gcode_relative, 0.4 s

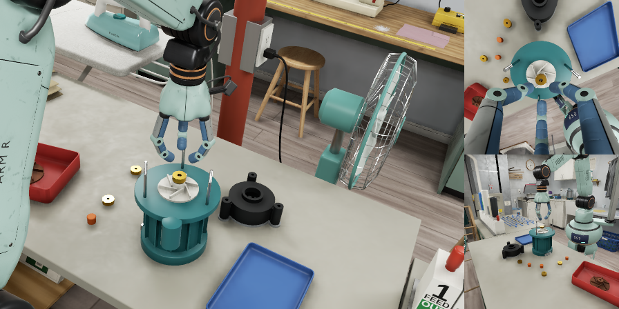R 407 -172 235, 1 -1 -100, -99 -10 -1, 30, tips 0 -23 146, 21 11 146, -20 12 147. Base. Camera -286 -227 733, 82 -4 -58, 4 -99 13

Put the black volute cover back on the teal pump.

G91 G1 X-0.2 Y0.2 Z4.2 A0.0 B0.0 C0.0 S30.4
